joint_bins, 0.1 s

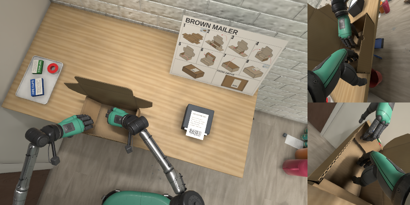R joints 71 -1 -61 46 72 -55 -54, 621 110 869, 25 0 -97, 12 99 3, 45, tips 15 17 124, 21 76 125, 4 77 125, -13 77 122, -27 79 110. L joints 40 43 -19 90 70 -79 -47, 557 268 906, 12 9 -99, -48 88 2, 74, tips 15 -3 124, 21 -92 126, 5 -92 125, -13 -94 121, -28 -94 108. Torso joints 257. Base. Camera 455 -64 1874, 25 2 -97, 9 -100 0

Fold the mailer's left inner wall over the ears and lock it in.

128 128 128 128 128 128 128 126 128 128 128 128 128 128 128 128 128 128 128 128 128 128 128 143 121 122 102 136 113 102 198 128 128 128 128 128 128 128 128 128 128 128 128 128 128 128 128 128 128 128
